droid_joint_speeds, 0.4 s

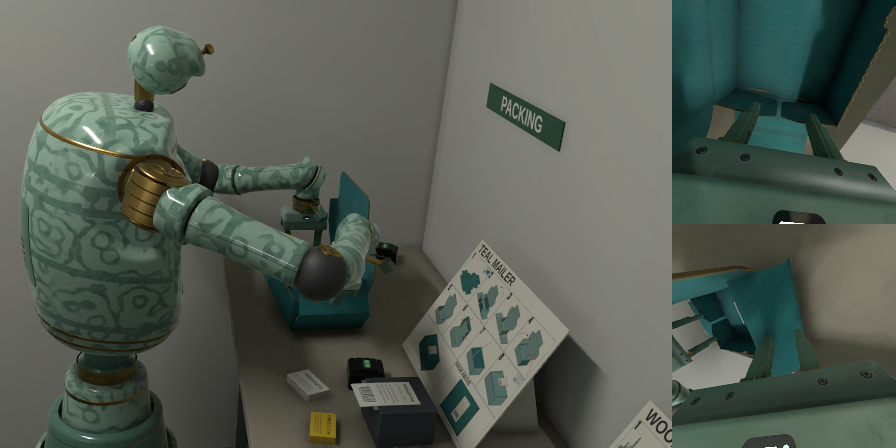R joints 79 39 -86 100 108 -67 80, 481 -68 117, 3 51 -86, -7 -86 -51, 30. L joints 53 35 -46 96 105 -133 -2, 494 233 85, -1 0 -100, -100 6 1, 65. Torso joints 327. Base. Camera -111 -1577 869, 34 88 -34, 94 -32 10

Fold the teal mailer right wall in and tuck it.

[0.09, -0.28, -0.09, -0.22, -0.04, -0.13, 0.14, 0.36, 0.00, 0.00, 0.00, 0.00, 0.00, 0.00, 0.00, 0.41, 0.000, 0.000, 0.000, 0.000]
